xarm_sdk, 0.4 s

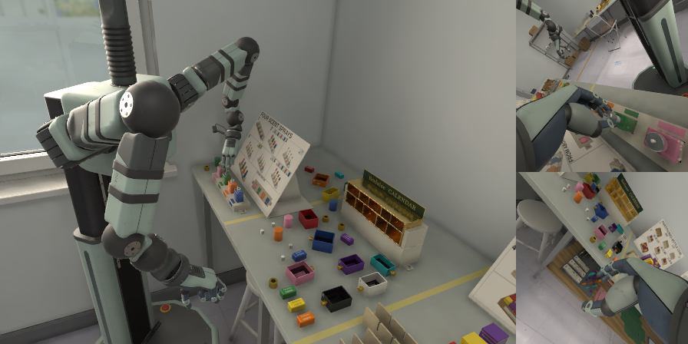R 383 -238 100, 0 -1 -100, 74 68 -1, 48, tips 13 9 105, 20 69 105, 6 70 105, -8 33 55. L 151 393 95, -4 -3 -100, -27 96 -2, 13, tips 13 -26 104, 20 -52 105, 5 -52 104, -8 -36 46. Base. Camera 678 -715 708, -30 84 -46, 94 35 2
right.set_servo_cartesian([383.5, -238.5, 100.2, -179.6, 0.1, 132.5])
right.set_gripper_position(505)
right.move_thumb(12.9, 8.8, 104.6)
right.move_index(20.4, 69.0, 105.4)
right.move_middle(5.8, 69.7, 105.5)
right.move_ring(-8.4, 33.5, 55.1)
left.set_servo_cartesian([150.6, 392.8, 95.0, -179.0, -2.4, -164.6])
left.set_gripper_position(132)
left.move_thumb(13.4, -26.5, 104.5)
left.move_index(20.4, -51.6, 105.4)
left.move_middle(5.3, -51.6, 104.3)
left.move_ring(-8.3, -36.3, 46.5)
base.move(0.0, 0.0, 0.0)

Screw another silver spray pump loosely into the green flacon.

right.set_servo_cartesian([383.5, -238.2, 100.2, -179.7, 0.1, 132.5])
right.set_gripper_position(510)
right.move_thumb(13.0, 8.9, 104.6)
right.move_index(20.3, 68.4, 105.4)
right.move_middle(5.8, 69.8, 105.5)
right.move_ring(-8.4, 33.6, 54.9)
left.set_servo_cartesian([149.9, 393.3, 84.6, -179.1, -2.4, -164.6])
left.set_gripper_position(0)
left.move_thumb(14.4, -36.5, 101.5)
left.move_index(18.3, -43.0, 102.4)
left.move_middle(5.2, -50.2, 104.0)
left.move_ring(-8.2, -35.9, 46.9)
